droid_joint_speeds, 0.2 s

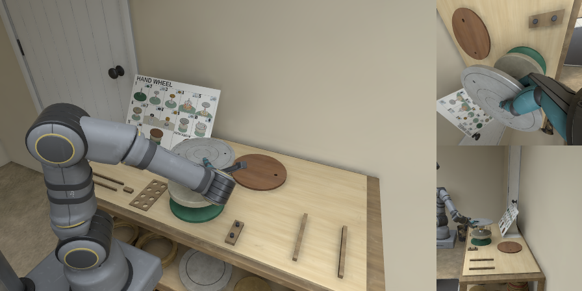R joints 55 -3 0 129 63 75 56, 390 -124 213, 78 62 12, 9 8 -99, 4, tips 15 32 104, 19 48 105, 7 49 105. Torso joints 450. Base. Camera -189 -418 701, 77 33 -55, 41 -91 2

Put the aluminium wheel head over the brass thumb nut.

[-0.06, -0.10, 0.05, 0.10, 0.04, -0.02, 0.01, 1.00, 0.000, 0.000, 0.000, 0.000, 0.000, 0.000, 0.000, 0.000, 0.000, 0.000, 0.000, 0.000, 0.00]
